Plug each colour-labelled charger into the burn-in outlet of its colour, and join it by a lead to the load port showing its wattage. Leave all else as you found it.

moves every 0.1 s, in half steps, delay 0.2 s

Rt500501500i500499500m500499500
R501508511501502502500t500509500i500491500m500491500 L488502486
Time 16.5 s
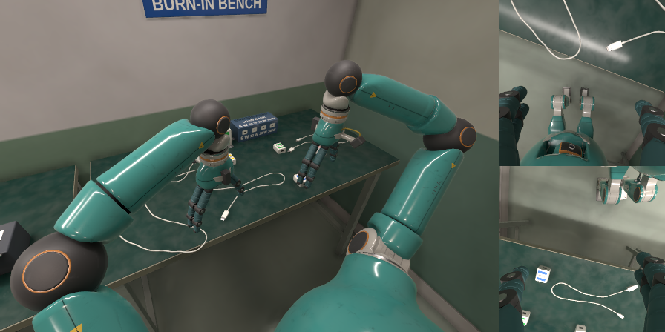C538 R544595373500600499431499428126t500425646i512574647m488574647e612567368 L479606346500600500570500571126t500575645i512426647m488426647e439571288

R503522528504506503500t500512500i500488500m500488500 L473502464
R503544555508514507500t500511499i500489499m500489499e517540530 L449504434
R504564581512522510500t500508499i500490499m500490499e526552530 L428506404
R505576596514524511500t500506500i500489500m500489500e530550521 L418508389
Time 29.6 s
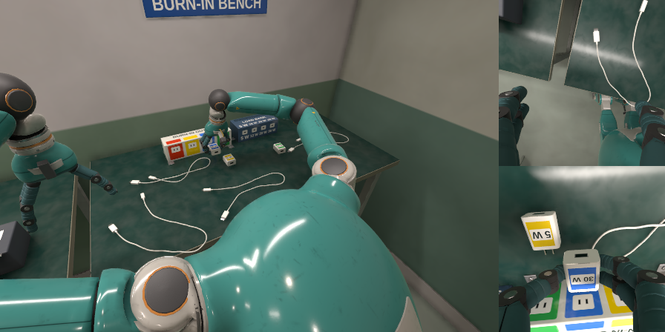C538 R462633453485597521412497452034t500475645i512525646m488526646e544590445 L404593334500600500577500564126t500575645i512426647m488426647e390570270

R489504528499498503500
R491504522
R492502515500498500500
R492500511
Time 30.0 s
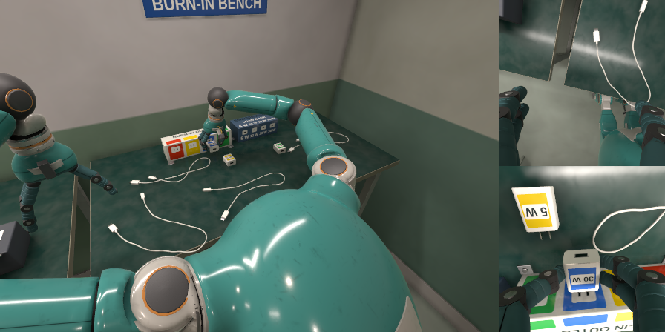C538 R460634459484597520413496451034t500475645i512525646m488526646e542591445 L404593334500600500577500564126t500575645i512426647m488426647e390570270

R494498510
R496498509
R496500506
R497500504
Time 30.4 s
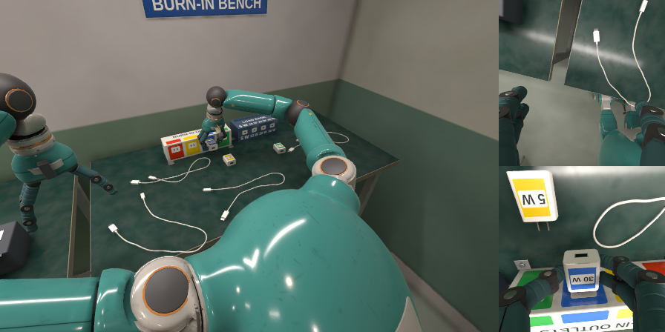C538 R459634461485597520413496451034t500475645i512525646m488525646e541591445 L404593334500600500577500564126t500575645i512426647m488426647e390570270

R497500504501500502500
hold
hold
R495498507
R491498513
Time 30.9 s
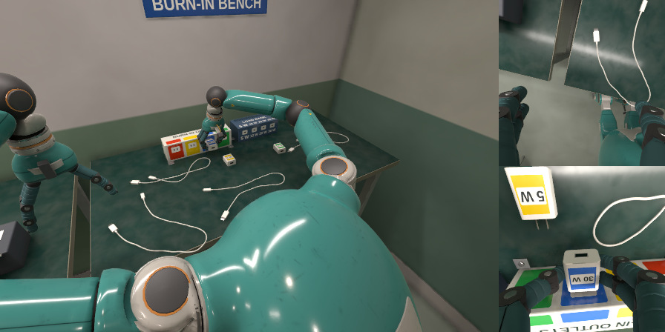C538 R458634461484597521413496451034t500475645i512525646m488525646e541591445 L404593334500600500577500564126t500575645i512426647m488426647e390570270

R490500516
R489500519
R488498521
R487498522
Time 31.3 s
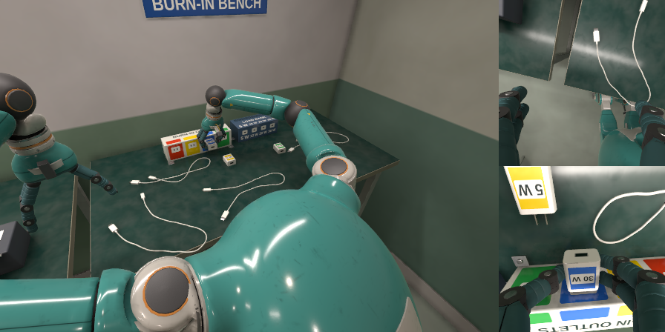C538 R458634463485597520413496451033t500475645i512525646m488525646e539591445 L404593334500600500577500564126t500575645i512426647m488426647e390570270

R487500520
R491498518
R496498509
R499498503
